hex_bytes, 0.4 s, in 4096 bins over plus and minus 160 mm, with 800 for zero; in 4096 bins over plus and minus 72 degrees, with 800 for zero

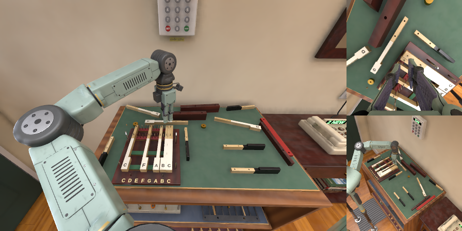R -32 396 471, 1 100 -1, 56 -1 -83, 19. Base. Camera 518, 0 64 77, 100 0 0

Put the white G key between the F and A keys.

98F58F83A7FC7FFB43D79800800800
